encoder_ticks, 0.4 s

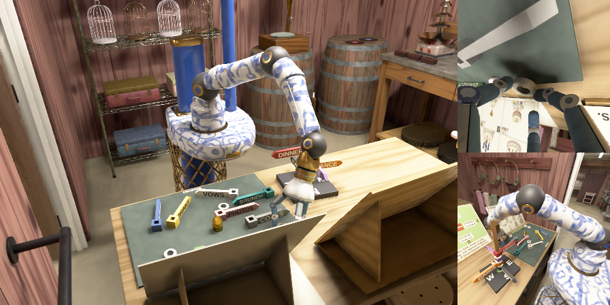R joints -34 61 -33 79 -3 38 -16, 658 29 38, 25 -44 -86, 81 58 -6, 43, tips 0 -41 147, 4 6 145, -35 20 147. Torso joints 589. Base. Camera 1335 -412 731, -82 32 -48, 38 92 -4
1658,2740,1677,2947,2019,2485,1867,43,0,-41,147,4,6,145,-35,20,147,589,0,0,2048

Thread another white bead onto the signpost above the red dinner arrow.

1675,2631,1663,2944,2114,2593,1998,28,0,-35,146,2,0,143,-35,20,147,589,0,0,2048
